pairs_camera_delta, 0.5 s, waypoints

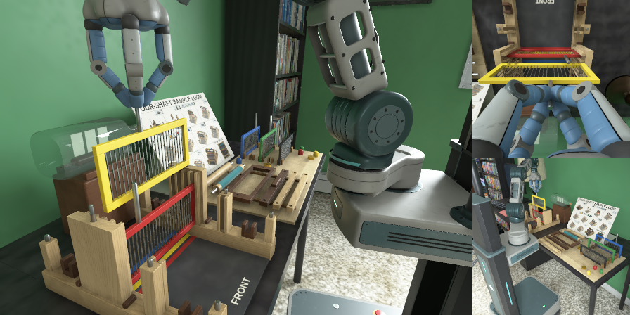R -154 -95 413, -2 94 33, -93 10 -36, 0, tips 0 -10 157, 9 0 157, 0 9 158, -11 0 157. Base. Camera 388, 2 -94 -33

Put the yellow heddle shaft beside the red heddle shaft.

position x=+1 y=+8 z=+3 rotation rx=+0.2 ry=-0.4 rz=+1.1 grip=-1 thumb thumb_x=+0 thumb_y=+23 thumb_z=-15 index index_x=-34 index_y=-1 index_z=-27 middle middle_x=-1 middle_y=-38 middle_z=-32 ring ring_x=+36 ring_y=-1 ring_z=-29 | base forward=+0 left=+0 turn_left=+0.0
